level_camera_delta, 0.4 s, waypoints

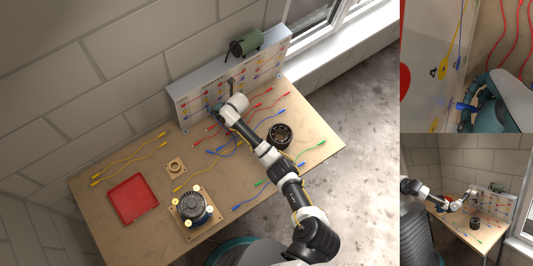R -22 1319 662, -86 51 8, 51 82 27, 0, tips 17 36 106, 21 56 109, 7 45 63, -10 43 56, -22 42 51. Base. Camera 1418, -4 92 39, 100 5 0

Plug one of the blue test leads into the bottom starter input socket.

R494498508498504499500t505527480i504473476m500500501r500500501l501499501 B500500500
